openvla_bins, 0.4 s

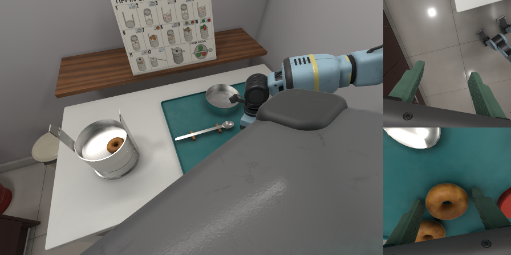R 229 24 656, 16 67 73, 56 -67 49, 69. L -430 211 156, 0 59 81, 99 12 -9, 62. Base. Head -39 54. Camera 568, 0 -59 -81

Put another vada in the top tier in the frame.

128 128 128 128 128 128 120 128 128 128 128 128 128 145 128 128 128 128 128
